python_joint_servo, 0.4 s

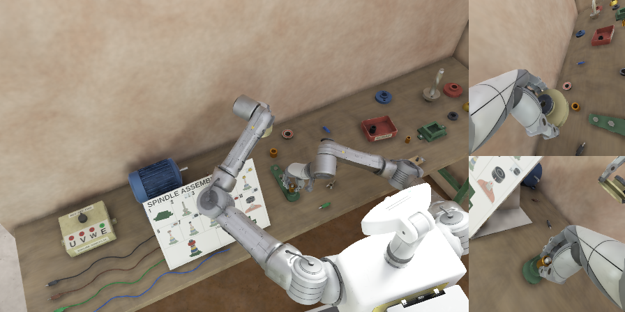R joints 55 23 -44 103 -140 84 -145, 565 73 60, -1 3 -100, 84 55 1, 17, tips 16 34 133, 26 67 135, 6 67 134, -11 46 60. L joints 71 43 -42 89 72 -78 14, 761 136 242, 0 0 -100, -77 64 0, 79, tips 11 -3 134, 25 -99 136, 7 -98 135, -11 -94 131. Torso joints 697. Camera -292 502 1518, 59 -14 -80, -29 -96 -5
right.servo_j([0.953, 0.408, -0.760, 1.799, -2.443, 1.468, -2.527])
right.gripper.move(0.017)
right.move_thumb(0.016, 0.034, 0.133)
right.move_index(0.026, 0.067, 0.135)
right.move_middle(0.006, 0.067, 0.134)
right.move_ring(-0.011, 0.046, 0.060)
left.servo_j([1.245, 0.758, -0.726, 1.557, 1.249, -1.365, 0.236])
left.gripper.move(0.079)
left.move_thumb(0.011, -0.003, 0.134)
left.move_index(0.025, -0.099, 0.136)
left.move_middle(0.007, -0.098, 0.135)
left.move_ring(-0.011, -0.094, 0.131)
torso.move(0.697)

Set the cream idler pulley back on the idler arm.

right.servo_j([0.938, 0.410, -0.774, 1.796, -2.455, 1.448, -2.527])
right.gripper.move(0.019)
right.move_thumb(0.016, 0.033, 0.133)
right.move_index(0.026, 0.068, 0.135)
right.move_middle(0.007, 0.068, 0.134)
left.servo_j([1.248, 0.759, -0.724, 1.558, 1.250, -1.368, 0.238])
left.gripper.move(0.064)
left.move_thumb(0.009, -0.039, 0.130)
left.move_index(0.022, -0.077, 0.135)
left.move_middle(0.007, -0.088, 0.134)
left.move_ring(-0.009, -0.089, 0.131)
